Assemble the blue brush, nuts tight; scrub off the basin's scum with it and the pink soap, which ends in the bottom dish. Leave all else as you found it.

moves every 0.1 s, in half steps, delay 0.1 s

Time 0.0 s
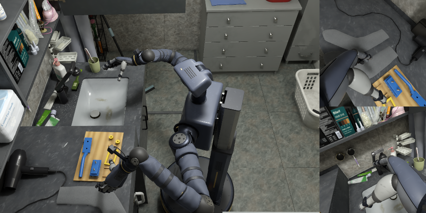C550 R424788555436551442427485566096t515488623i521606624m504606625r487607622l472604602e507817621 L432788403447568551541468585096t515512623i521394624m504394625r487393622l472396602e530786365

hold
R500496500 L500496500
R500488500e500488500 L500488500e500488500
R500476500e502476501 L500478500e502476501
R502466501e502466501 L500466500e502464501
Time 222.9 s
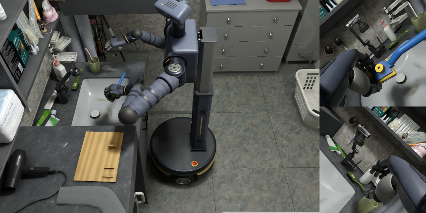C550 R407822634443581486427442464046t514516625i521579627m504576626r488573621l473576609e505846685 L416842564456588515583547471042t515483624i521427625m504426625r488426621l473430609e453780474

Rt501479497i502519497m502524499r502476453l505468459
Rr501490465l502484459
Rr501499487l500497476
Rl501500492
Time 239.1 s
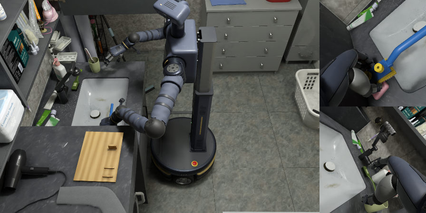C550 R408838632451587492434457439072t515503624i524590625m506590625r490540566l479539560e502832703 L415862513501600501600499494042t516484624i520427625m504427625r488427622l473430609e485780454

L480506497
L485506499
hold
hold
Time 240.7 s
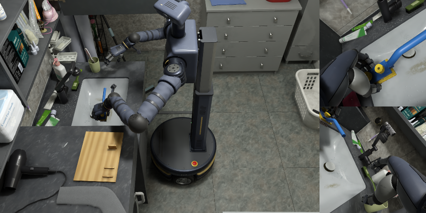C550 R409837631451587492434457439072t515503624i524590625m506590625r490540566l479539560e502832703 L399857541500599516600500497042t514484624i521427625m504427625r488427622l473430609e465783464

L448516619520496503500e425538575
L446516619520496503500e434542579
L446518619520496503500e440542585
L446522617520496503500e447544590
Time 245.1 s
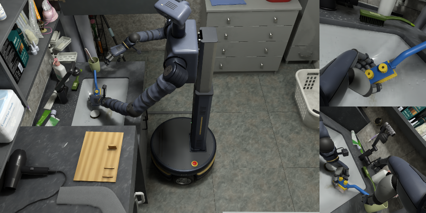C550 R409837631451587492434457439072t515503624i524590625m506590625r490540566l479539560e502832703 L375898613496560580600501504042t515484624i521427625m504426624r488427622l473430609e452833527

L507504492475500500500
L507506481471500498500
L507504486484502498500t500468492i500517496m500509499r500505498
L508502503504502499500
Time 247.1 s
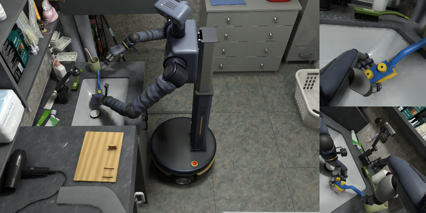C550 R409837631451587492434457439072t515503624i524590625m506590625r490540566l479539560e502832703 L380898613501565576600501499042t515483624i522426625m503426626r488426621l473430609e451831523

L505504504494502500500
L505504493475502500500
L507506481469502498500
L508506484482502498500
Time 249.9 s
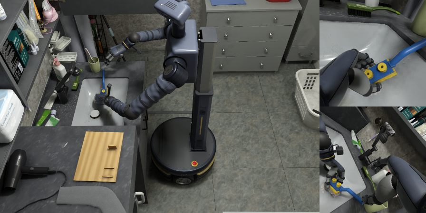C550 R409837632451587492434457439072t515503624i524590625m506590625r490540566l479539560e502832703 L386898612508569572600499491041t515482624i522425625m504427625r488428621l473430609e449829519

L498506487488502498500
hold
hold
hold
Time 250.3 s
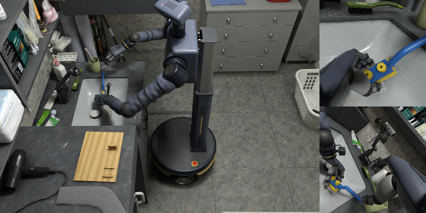C550 R409837631451587492434457439072t515503624i524590625m506590625r490540566l479539560e502832703 L386899610509574567599497490040t516482624i521426625m504428624r488428621l473430609e445823518

Re507520479
Re515542457
Re518550443
Re516550438
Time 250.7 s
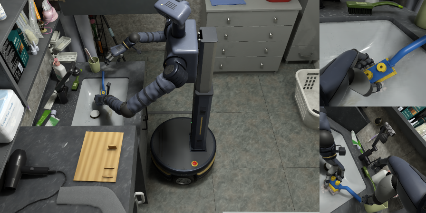C550 R409837631451587492434457439072t515503624i524590625m506590625r490540566l479539560e503837699 L386899610509574566599496490040t516482624i521426625m504428624r488428621l473430609e445823518

Re513548433
Re512544428
Re509534438
hold
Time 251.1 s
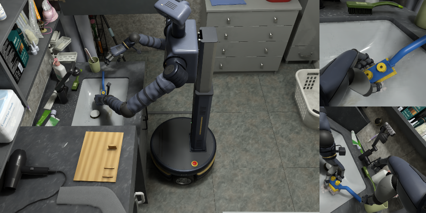C550 R409837631451587492434456439072t515503624i524590625m506590625r490540566l479539560e506847685 L386899610509574566599496490040t516482624i521426625m504428624r488428621l473430609e445823518

hold
hold
hold
hold
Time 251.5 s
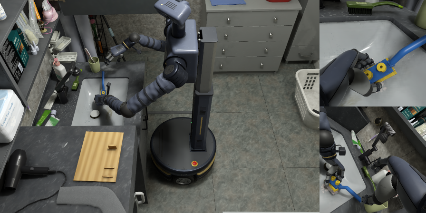C550 R409837631451587492434457439072t515503624i524590625m506590625r490540566l479539560e507849681 L386899610509574566599496490040t516482624i521426625m504428624r488428621l473430609e445823518

R500498500
R500492500e501492496 L500504500e504500506
R500482500e501482496 Le509496512
R498474499e501472498 Le512492519
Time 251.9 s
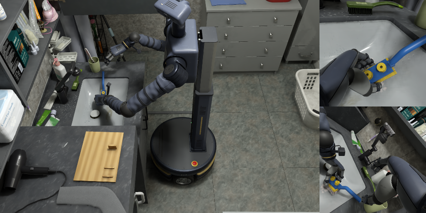C550 R409836631451587492434457439072t515503624i524590625m506590625r490540566l479539560e507848681 L386899610509574566599496490040t516482624i521426625m504428624r488428621l473430609e445822519

R498468499e500468500 Le514490522
R500466500e500466500 Le515488524
R500470500e503468499 Le513488524
R500476500e503474499 L500502500e512490521
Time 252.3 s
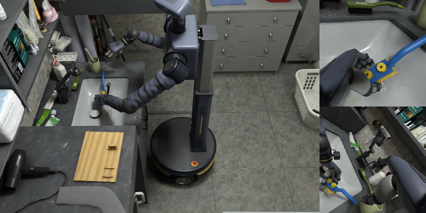C550 R409829631451587492434457439072t515503624i524590625m506590625r490540566l479539560e507842681 L386899610509574566599496490040t516482624i521426625m504428624r488428621l473430609e447819523

R500482500e500482500 Le509494516
hold
hold
hold
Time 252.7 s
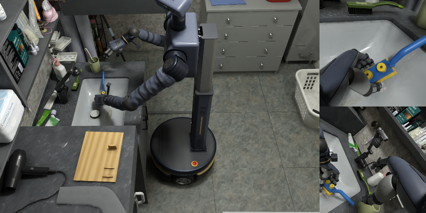C550 R409826631451587492434457439072t515503624i524590625m506590625r490540566l479539560e507837680 L386899610509574566599496490040t516482624i521426625m504428624r488428621l473430609e448817526

L500504494502504494500
L503506486504510482500
L502506471501502479500
L501510454493484483500
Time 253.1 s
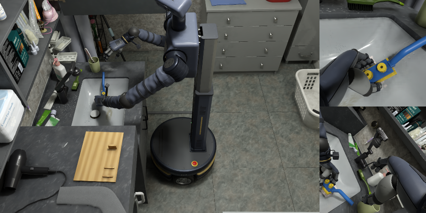C550 R409826631451587492434457439072t515503624i524590625m506590625r490540566l479539560e507838680 L387899608518572567598489486040t516482624i521426625m504428624r488428621l473430609e445813527

L505510444485476488500
L507510443478480490500
L505510449472488490500i499519495m500508498
L502506458467496491500
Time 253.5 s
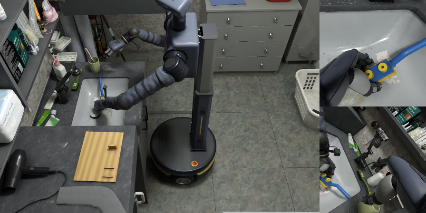C550 R409826631451587492434457439072t515503624i524590625m506590625r490540566l479539560e507838680 L388901596515578560598479503039t516482624i521426625m504428624r488429621l473430609e442808521

L502502463465500492500
L503504456463500491500
L502504452463500489500
L502502452465500490500
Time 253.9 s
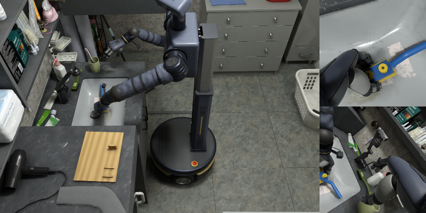C550 R409826632451587492434457439072t515503624i524590625m506590625r490540566l479539560e507838680 L389902587519590539596475510039t515482624i521427625m504429624r488429621l473430609e435796525

L505498443473500493500
L511494426483500494500
L509490450
L505494515499500497500
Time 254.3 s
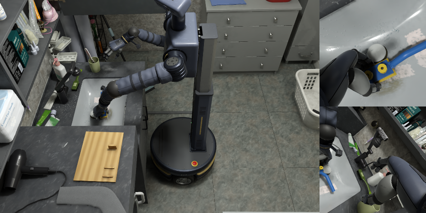C550 R409826632451587492434457439072t515503624i524590625m506590625r490540566l479539560e507838680 L390902573524594523595473515039t514482624i521427625m504428624r488428621l473430609e432789525

L502500562509502499500
L501504568518502502500t503470492i500517496
L503506552526500505500
L504504537530500506500
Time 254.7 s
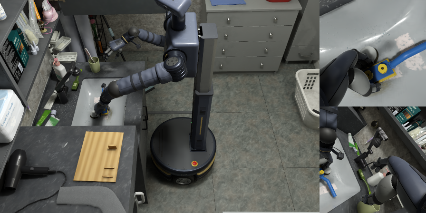C550 R409826632451587492434457439072t515503624i524590625m506590625r490540566l479539560e507838680 L391902584524592531595472512039t514482624i521427625m504428624r488428621l473430609e432791527

L504502531532500507500
L503500533532500507500
L505502535532500507500
L506502538533500507500
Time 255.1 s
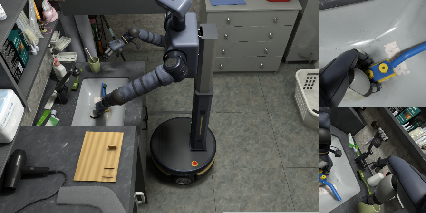C550 R409826631451587492434457439072t515503624i524590625m506590625r490540566l479539560e507838680 L391902592520584550596474505039t515482624i521427625m504429624r488428621l473430609e436799522

L506502542530506506500
L504502548522516504500
L505500534
L504498501498494499500
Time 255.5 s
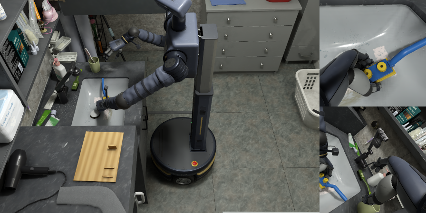C550 R409826631451587492434457438072t515503624i524590625m506590625r490540566l479539560e507838680 L391901599521575563597477495037t514481624i521428625m504429624r488429621l473430609e441806521

L502500475486486497500
L499504461476490496500
L495506460470498496500
L495508465468500493500
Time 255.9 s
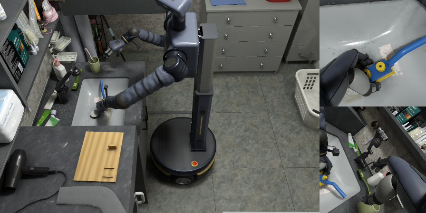C550 R409826631451587492434457439072t515503624i524590625m506590625r490540566l479539560e507838680 L391902594519582555597475504037t514480624i521428625m505429624r488429621l473430609e440805519

L495510465467500493500t504472492i499517495r500502500
L498508463467500493500
L499506468474500495500
L496504475486500497500
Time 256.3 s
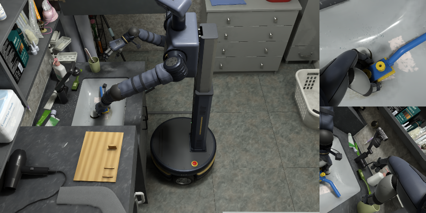C550 R409826632451587492434457439072t515503624i524590625m506590625r490540566l479539560e507838680 L391904586523591534596472510036t516481624i520428625m505430624r488430621l473430609e434796526

Lm499505499r500502500
hold
hold
L498502499500500500500t500485497i500508498m499502499
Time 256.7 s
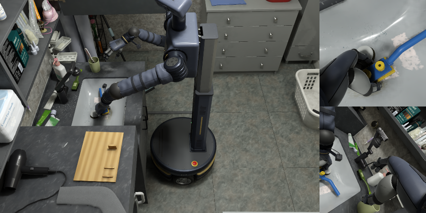C550 R409826632451587492434457439072t515503624i524590625m506590625r490540566l479539560e507838680 L391904585523592531595472511036t517481624i520429625m505431624r488431621l473430609e434794527

Lt499500500i500501500m500500499r500499500
Lt500502500i500499500m501498500r500498500l500498500
Lt500502500i500497500m501497500r500496500l500497500
Lt500502500i500496500m500494501r500495500l500495500
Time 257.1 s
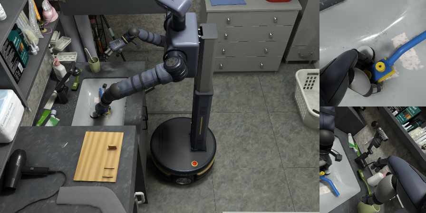C550 R409826631451587492434457439072t515503624i524590625m506590625r490540566l479539560e507838680 L391904585523592531596473511040t516485624i520428625m505431624r488430621l473429610e434794527

Lt499505500i500491500m500488501r500490500l500488500
Lt499508500i500491501m499485502r500486501l500488500
Lt499507500m499482502r500484501
Lt499503500i500496500m498479501r499486501l500495499
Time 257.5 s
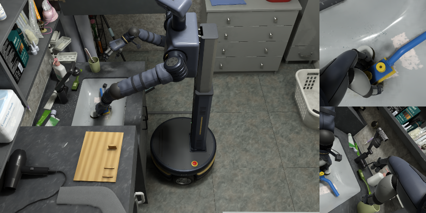C550 R409826631450587492434457439072t515503624i524590625m506590625r490540566l479539560e507838680 L392904585523592531596472511052t516490624i520418625m505428624r488422621l472417610e434794527

Lt499499500m498478500r499488500
Lm498478500r499489500l500498500
Lm499477500r499490500
Lm499477500
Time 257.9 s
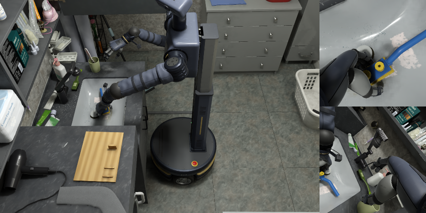C550 R410826632450586492434456439072t515503624i524590625m506590625r490540566l479539560e507838680 L392903586523592531596473511057t515491624i520416625m504423624r488414621l472413609e434794527

Lm499476500r499493501
L486506491496498499500m499475499
L484502490489496500500m499474499r499494501e501504504
L483498488477494500500r498495501e503508510
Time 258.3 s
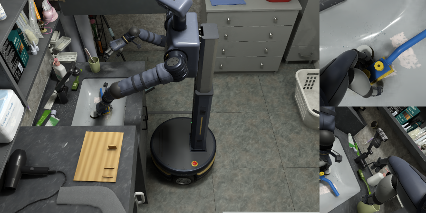C550 R410826632450586492434456439072t515503624i524590625m506590625r490540566l479539560e507838680 L393903586523593529595473512058t515491624i520416625m504420625r488411621l472413609e433794527

L483494488465492503500m499474498r499499501e503512522
L491496495466494501500r500505500e506518530
L493498495472494501500m499482499r501507500e508522526
L492498493480496502500m499484500e507516517
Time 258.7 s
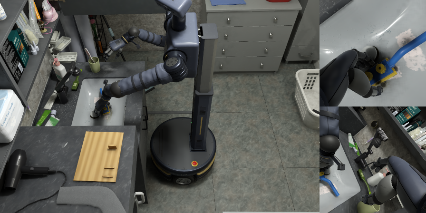C550 R409826632451587492434457439072t515503624i524590625m506590625r490540566l479539560e507838680 L391901584520598508595478523063t515491624i520416625m503409624r487411622l472413609e434796531

L497504497m500490501
Lm500493501
Lm500495502
Lm500497502
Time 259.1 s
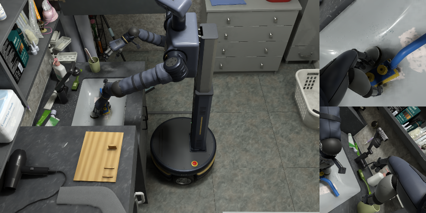C550 R409826631451587492434457439072t515503624i524590625m506590625r490540566l479539560e507838680 L390901583519598502595481525065t515491624i520416625m504406624r487414622l472413609e435797534

L498502499t500495500i501504500m500506501r500505500l500504500
L498498499m500511500e503506492
L502496501499498502500m500511500l500504500e503506492
L511496506495498507500i500502501m501500500e504510499
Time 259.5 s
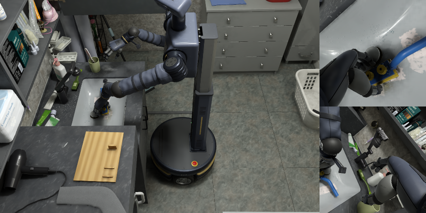C550 R409826631451587492434457439072t515503624i524590625m506590625r490540566l479539560e507838680 L390900583519598502595481526056t515487624i521419625m504414625r487419622l472417610e435798533

L512500508495498509500t501487499i499507500m500499500e507514505
L508504507t502479496i499512499m500502499e508516503
L501508503t501480496m500505499e507516498
L501510498t500506500i500498500m500505500e508516496
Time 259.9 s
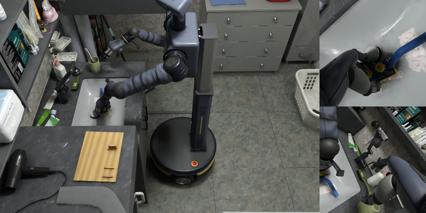C550 R409826632451587492434457439072t515503624i524590625m506590625r490540566l479539560e507837680 L392901584515599500595486527046t515480624i521422626m504416625r487418622l472418610e436800533

Lt500509501r500502499e505512498
L503508499t500510501i501498500
Lt500505501m500501500
Lt501500500i500499500
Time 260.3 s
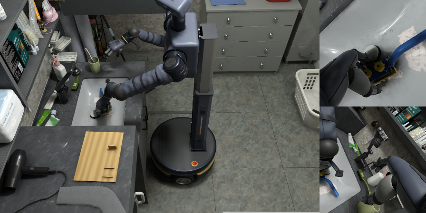C550 R409826631451587492434457439072t515503624i524590625m506590625r490540566l479539560e507838680 L392902584515599500595486527053t515488625i521420626m504420625r487420621l472418610e437802532

Lt500495500i500505500m500505500r500505500l500504500
hold
Lt500495500i500505500m500505500
Lt500500499i500505500m500505500r500505500l500504500
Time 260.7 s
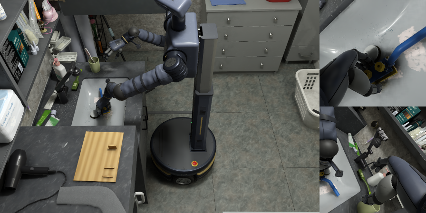C550 R409826631451587492434457439072t515503624i524590625m506590625r490540566l479539560e507838680 L392902584515599500595486527046t515485625i521424626m504423625r487423621l472421610e437802532

Li500506500m501500500r500500501
Lt501487498i500506499m500503499r500501500l500506500
Lt502472494i499511497m500505498r501503500
Lt503462489i499516495m500509497r501505499
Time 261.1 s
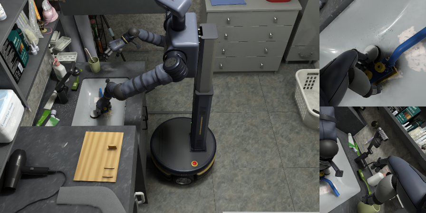C550 R409826631451587492434457439072t515503624i524590625m506590625r490540566l479539560e507838680 L392902584515599500595486527044t515485624i521426626m504425625r487425622l472426610e437802532

Lt502465490i499518495
Lt501465490i500520495m500511497r500506499l500502500
Lt501466490
hold
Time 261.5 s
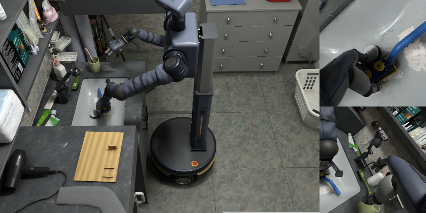C550 R409826631451587492434457439072t515503624i524590625m506590625r490540566l479539560e507838680 L392902584515599500595486527040t516482624i521426625m504426625r487425621l472429610e437802532

Li499519496
Lt500484496i499509498m501504499r500501500
Lt500502500i500499500m500499500r500499500
Lt500503500i500498500m500497500r500497500l500498500
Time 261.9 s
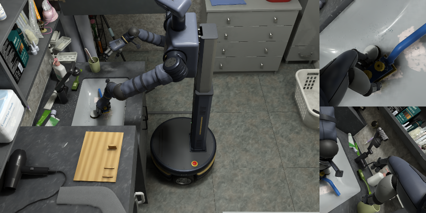C550 R409826631451587492434457439072t515503624i524590625m506590625r490540566l479539560e507838680 L392902584515599500595486527038t516481624i521427625m504427625r487427621l472430610e437802533

Lt500504500i500497500m500496500r500496500l500496500
Lt500504500i500496500m500496500r500495500l500495500
Lt500506500i500494500m500495500r500494500l500491500
Lt499504500i500494500l500491500
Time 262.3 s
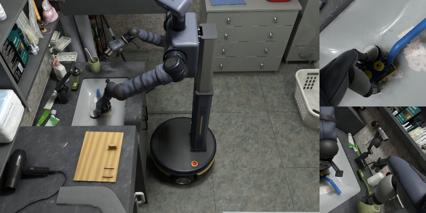C550 R409826631451587492434457439072t515503624i524590625m506590625r490540566l479539560e507838680 L392902584515599500595486527048t516485624i521422625m504423625r487422621l472425610e437802532

Lt499502500i500496500l500493500
Lt499500500i500499500
Li500501500
L500498500499498504500t500499500
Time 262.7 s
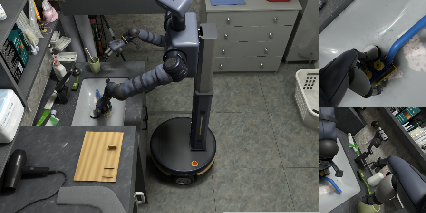C550 R409826631451587492434457439072t515503624i524590625m506590625r490540566l479539560e507838680 L392902584515599500595486527054t515488624i521418625m504420625r487419621l472417610e437802532

L498494499495494507500
R500500500 L499492502498494506500
hold
hold
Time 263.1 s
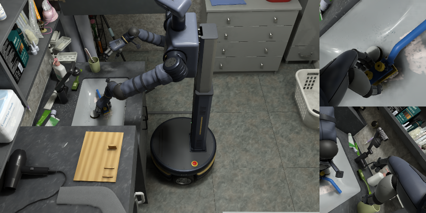C550 R409826632451587492434457439072t515503624i524590625m506590625r490540566l479539560e507838680 L391901584511599499595490530053t515488624i521419625m504420625r487419621l472417610e437802533

hold
hold
hold
L503502499498500499500
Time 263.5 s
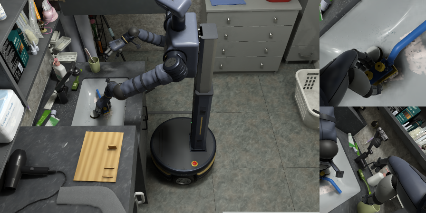C550 R409826631451587492434457439072t515503624i524590625m506590625r490540566l479539560e507838680 L391901584511599499595489530053t515488624i521419625m504420625r487419621l472417610e437802533

hold
hold
hold
L499498502499490502500
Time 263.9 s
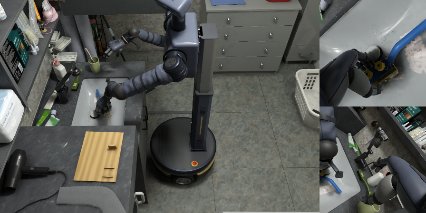C550 R409826631451587492434457439072t515503624i524590625m506590625r490540566l479539560e507838680 L392901584512599498595489530053t515488624i521419625m504420625r487419621l472417610e437802533

L499498504497482501500t500495500i500504500m500503500r500504500l500502500
L501498504498486499500i500505500m500504500r500505500l500503500
L500498500t500495500i500505500r500505500
Lt500496500i500505500m500504500r500505500l500503500
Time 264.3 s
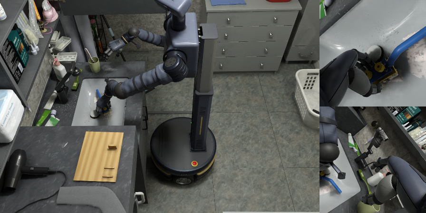C550 R409826632451587492434457439072t515503624i524590625m506590625r490540566l479539560e507838680 L392901584512599498592490539047t515484624i521422625m504422625r487422621l472419610e438803536

Lt500501500i500499500m500501500r500505500l500503500
Lt500488498i500505499m501502500r500501500l500505500
Lt501473494i500512498m501504499r501503500
Lt502464489i499518496m501508498r501505499
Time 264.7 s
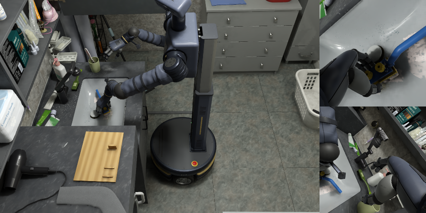C550 R409826631451587492434457439072t515503624i524590625m506590625r490540566l479539560e507838680 L392901584512599498592490539044t516483624i521424625m504424625r487424622l472424610e438803535

Lt502466490m500509498
Lt502466490i499521496m500511498r500507499l500503500
Lt502467490m500511497
hold
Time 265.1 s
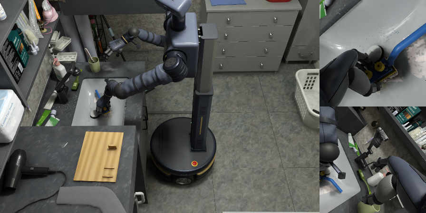C550 R409826631451587492434457439072t515503624i524590625m506590625r490540566l479539560e507838680 L392901584512599498592490539042t516481624i520424625m504424625r487425622l472426610e438803535

Lt502466489i500520495
L501500496500502500500
L503502480503514497500
L507504462504526495500
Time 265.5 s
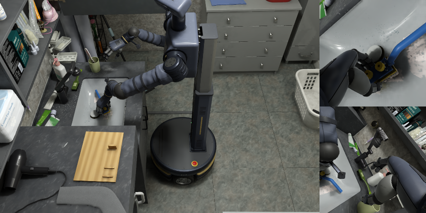C550 R409826632451587492434457439072t515503624i524590625m506590625r490540566l479539560e507838680 L392901584512599498592490537042t517482624i521425625m504425625r487425622l472428610e438803535

L510504453505532493500
L513502451505534493500
L511502451503534492500
L511504457503532492500t499466489r501506499
